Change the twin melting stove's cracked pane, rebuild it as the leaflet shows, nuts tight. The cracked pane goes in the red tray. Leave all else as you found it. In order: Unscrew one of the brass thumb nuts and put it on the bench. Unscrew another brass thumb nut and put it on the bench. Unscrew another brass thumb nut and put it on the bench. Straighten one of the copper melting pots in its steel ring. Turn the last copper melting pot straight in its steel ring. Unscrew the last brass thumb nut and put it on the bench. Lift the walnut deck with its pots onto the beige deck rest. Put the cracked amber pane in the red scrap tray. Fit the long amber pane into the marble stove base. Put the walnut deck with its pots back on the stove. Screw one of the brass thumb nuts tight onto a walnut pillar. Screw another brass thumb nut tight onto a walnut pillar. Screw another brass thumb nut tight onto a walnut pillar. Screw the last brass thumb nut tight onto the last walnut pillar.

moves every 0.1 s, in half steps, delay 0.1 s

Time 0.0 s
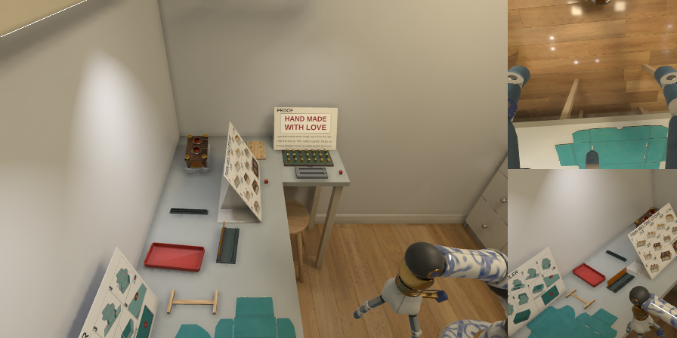C538 R594699346500600500445500417142t500418647i571541647m429541647e666673357

hold
R500498500
R500492500e500492500
R500482500e500482500
R500474500e501472501
R500468500e501466501
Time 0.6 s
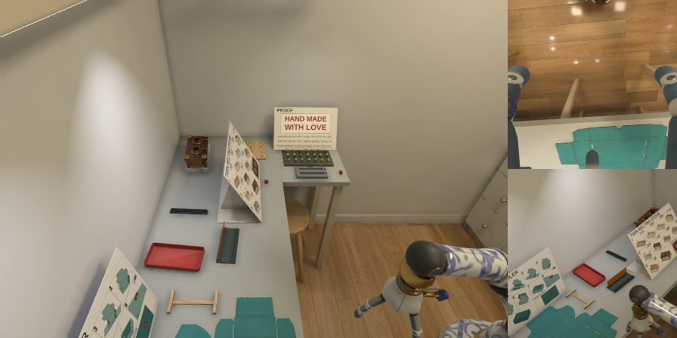C538 R594697346500600500445500417142t500418647i571541647m429541647e666671357

R500460500e500462500
R500454500e497462497
R500448500e493464495
R500452500e495464497
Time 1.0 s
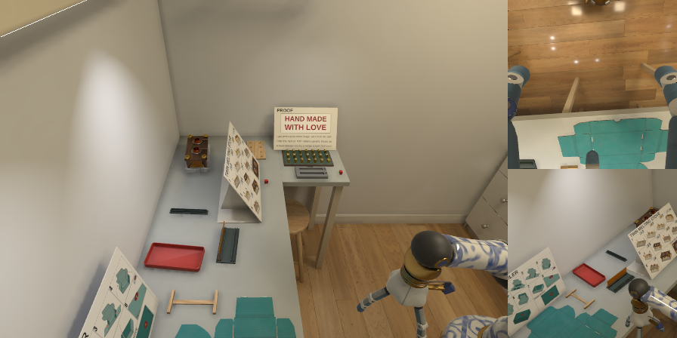C538 R594689346499600500445500417142t500418647i571541647m429541647e665663357

R500458500e500460500
R500458500e500460500
R501456501e499460499
R500460500e500460500
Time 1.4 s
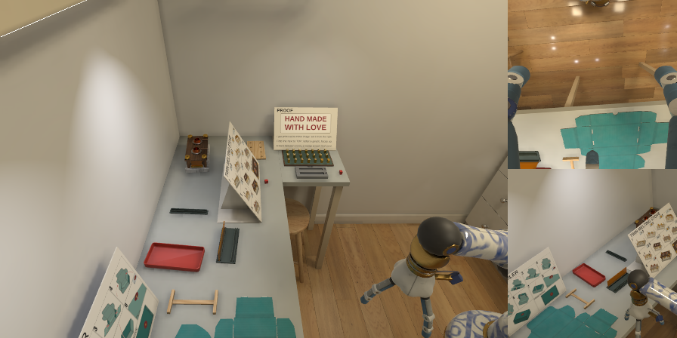C538 R594678346500600500445500417142t500418647i571541647m429541647e664655356

R500460500e500460500
R500460500e501460501
R500458500e500460500
R500460500e500458500
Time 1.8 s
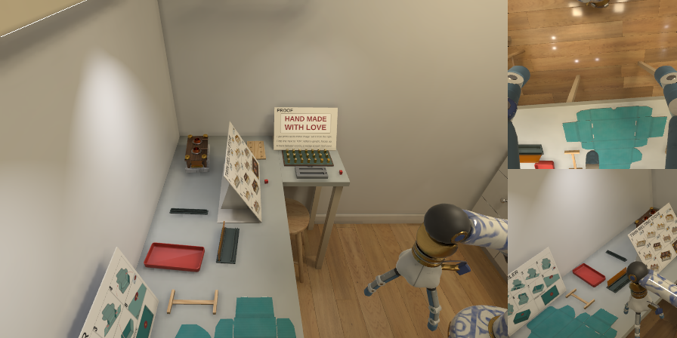C538 R594669346500600500445500417142t500418647i571541647m429541647e664646356

R500462500e503456500
R500458500e501458501
R500454500e497460500
R500458500e500458500
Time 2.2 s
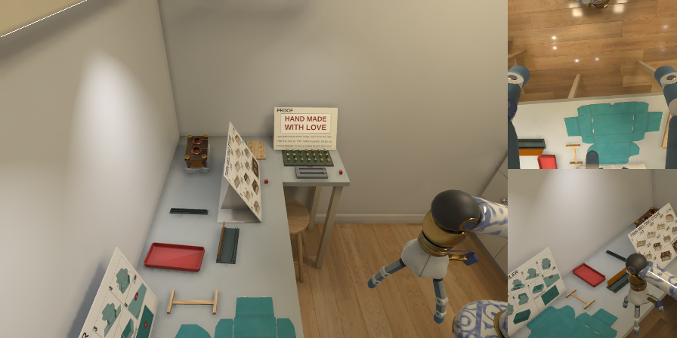C538 R594660346500600500445500417142t500418647i571541647m429541647e664637356

R500458500e503458500
R501456501e500458500
R500460500e501458501
R500460500e501458501
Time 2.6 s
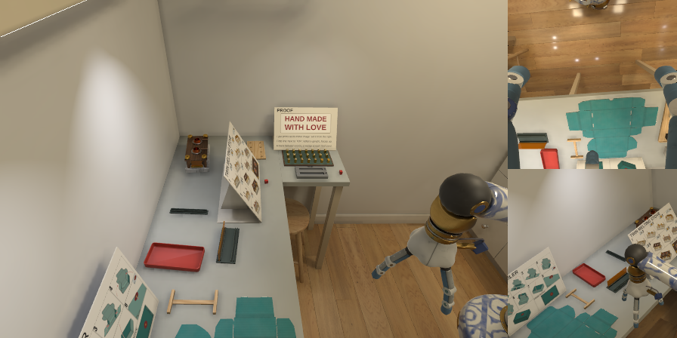C538 R594651346500600500445500417142t500418647i571541647m429541647e664627356

R500460500e501458499
R500460500e501458499
R500458500e500460500
R501458501e500460500
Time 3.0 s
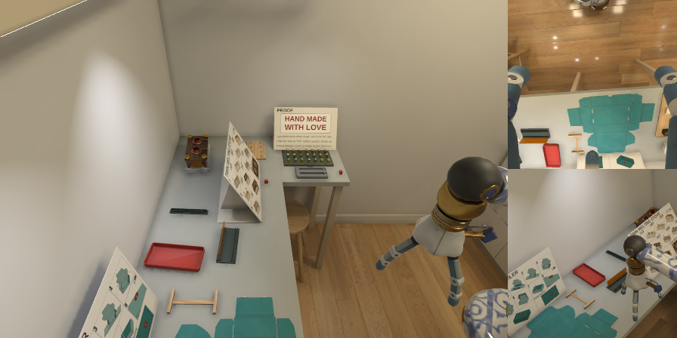C538 R594642346500600500445500417142t500418647i571541647m429541647e665618356

R501460501e500460500
R500462500e501460501
R500460500e500460500
R500460500e500460500
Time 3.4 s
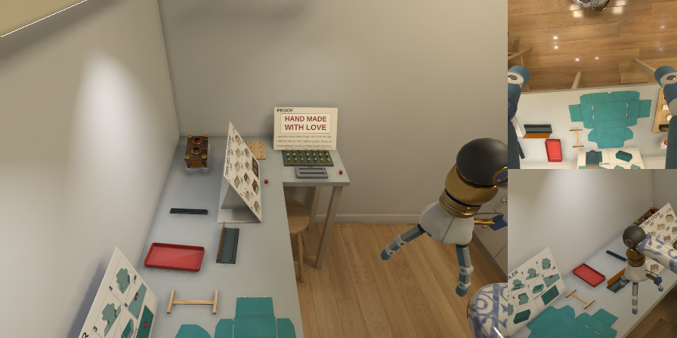C538 R594633346500600500445500417142t500418647i571541647m429541647e665609356

R500464500e503458503
R500470500e508454503
R500478500e508462503
R501486501e503480503
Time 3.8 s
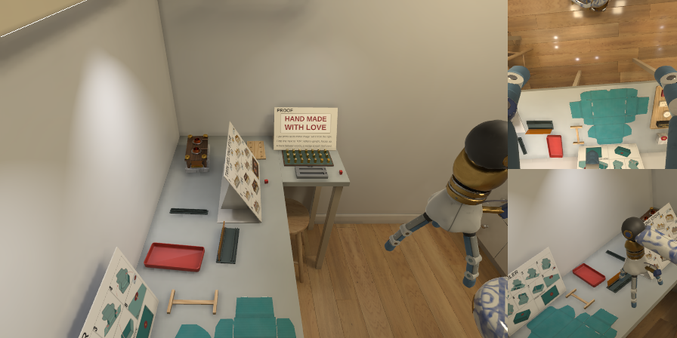C538 R594625346500600500445500417142t500418647i571541647m429541647e665600357

hold
hold
hold
hold
B501500501
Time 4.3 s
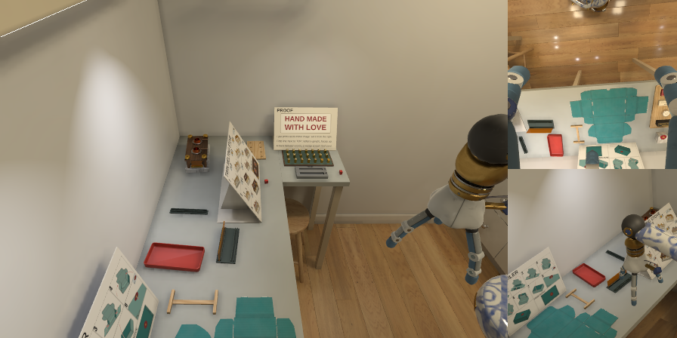C538 R594624346500600500445500417142t500418647i571541647m429541647e666597357

B504498502
B507497504
B511496507
B514494509
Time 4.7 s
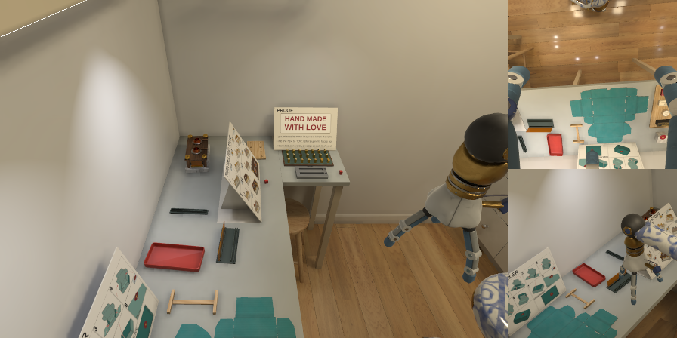C538 R592624347500600500446500416142t500418647i571541647m429541647e665597358

B518492511
B521491513
B525490515
B528489517
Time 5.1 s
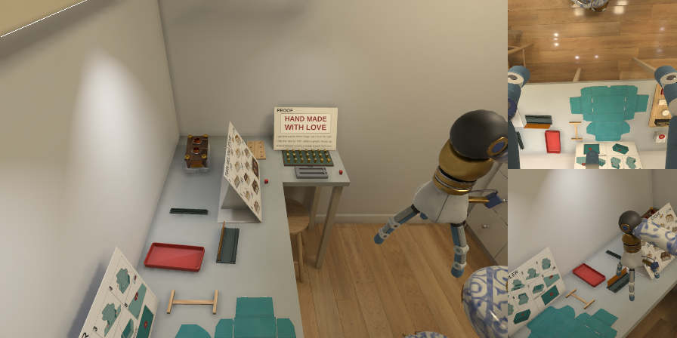C538 R587624349500600500449500414142t500418647i571541647m429541647e660597363

B530488519
B533486520
B536485522
R499500501 B538485523
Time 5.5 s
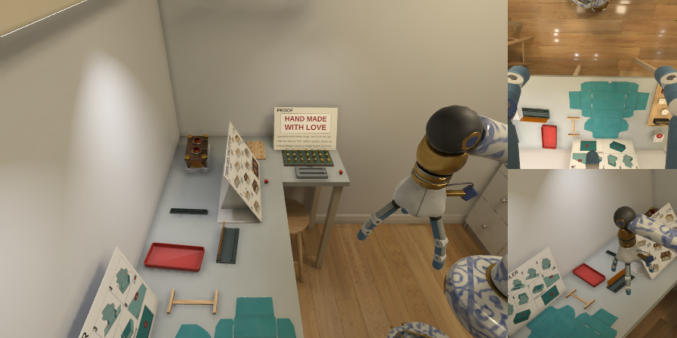C538 R579624353500600500454500411142t500418647i571541647m429541647e651597371

B541484524
B542483526
B543483527
B545482527
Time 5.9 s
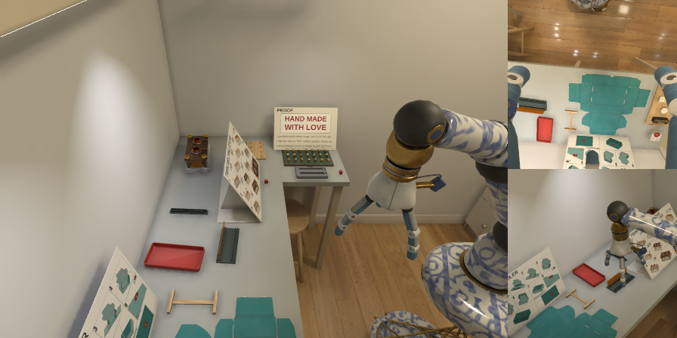C538 R567624357500600500461500408142t500418647i571541647m429541647e638597380

B546482528
B547482528
B547481528
B547481529
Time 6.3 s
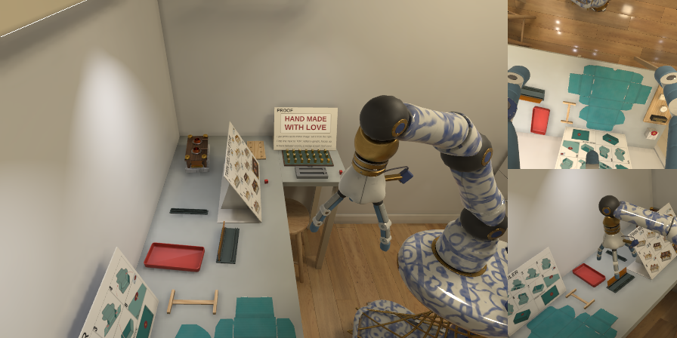C538 R554624361500600500469500405142t500418647i571541647m429541647e622597390

B547482529
B546482528
B546482528
B545482527
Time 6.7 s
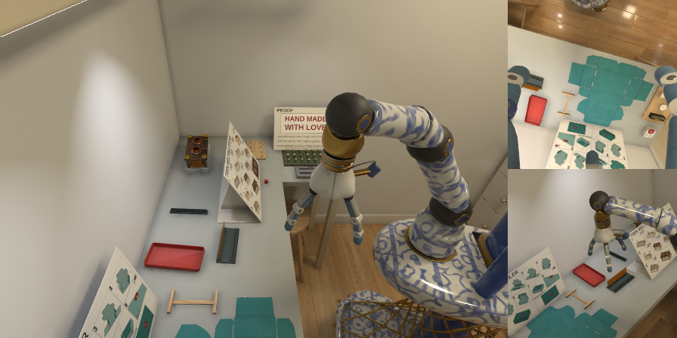C538 R540624363500600500477500403142t500418647i571541647m429541647e606597398

B543482526
B541483525
B540484525
B538485523
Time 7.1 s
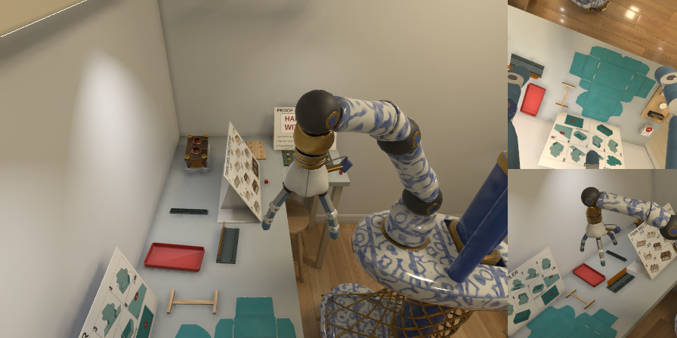C538 R528624365500600500485500401142t500418647i571541647m429541647e590597405

B536486521
B533487520
B530488519
B527489517
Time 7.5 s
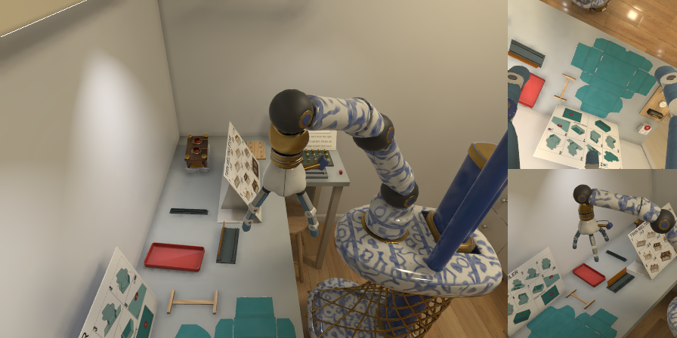C538 R517624365500600500492500400142t500418647i571541647m429541647e576597409

B524490515
B521491512
B517493510
B514494509
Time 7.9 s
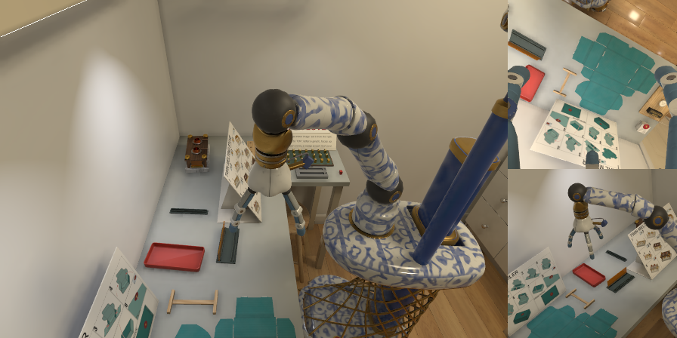C538 R510624365500600500496500400142t500418647i571541647m429541647e567597412

B510496507
B506497504
B503499501
B505498501
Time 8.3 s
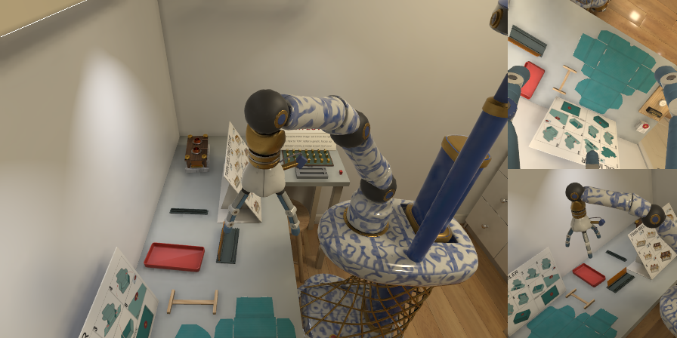C538 R507624365500600500498500400142t500418647i571541647m429541647e562597413

B513494501
B522490502
B529487503
B532486503
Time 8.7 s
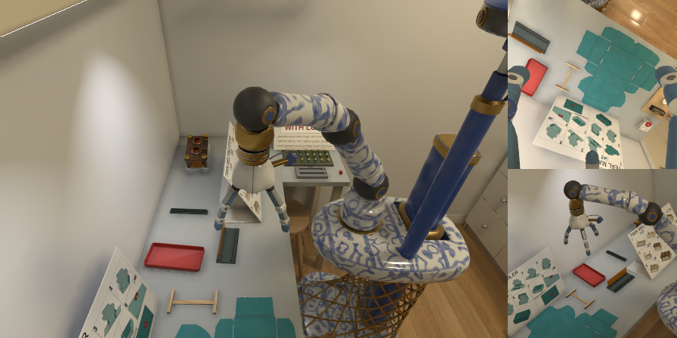C538 R501624368500600500498500400142t500418647i571541647m429541647e557597415

B531487503
B526489503
B518492502
hold
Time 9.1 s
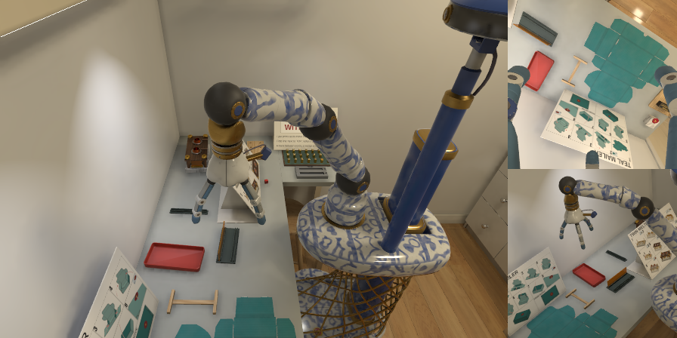C538 R489624372500600500499500400142t500418647i571541647m429541647e544597420

B502499500
B502499500
hold
B503499500
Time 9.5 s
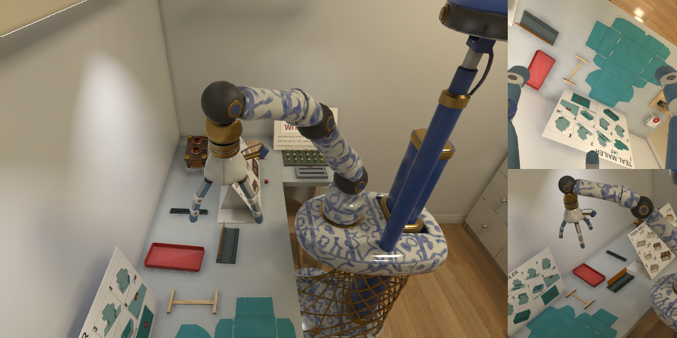C538 R488624373500600500499500400142t500418647i571541647m429541647e542597421

B504498500
B504498501
B505498501
B506497500
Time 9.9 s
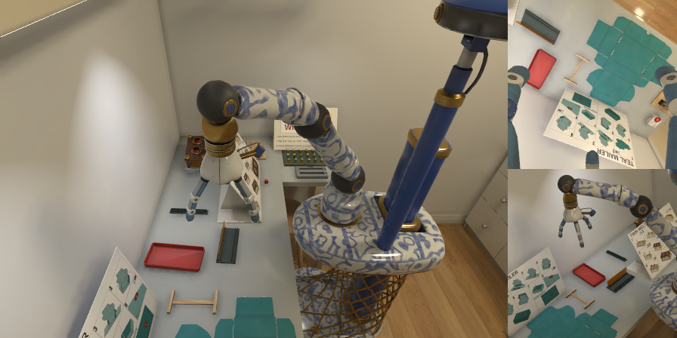C538 R486624373500600500500500400142t500418647i571541647m429541647e540597422

B506497500
B507497501
B508497501
B508496501
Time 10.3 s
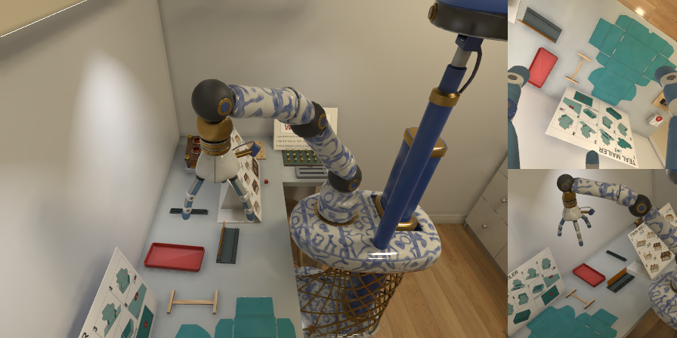C538 R483624374500600500500500400142t500418647i571541647m429541647e538597423

B508496501
B509496501
B510496501
B510496501
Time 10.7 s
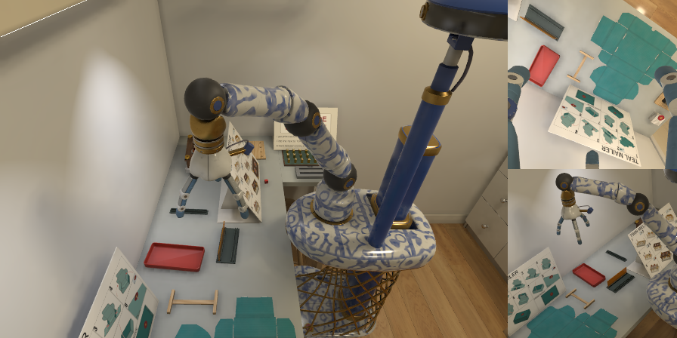C538 R480624376500600500500500400142t500418647i571541647m429541647e534597425

B509496501
B509495501
B510495501
B510496501
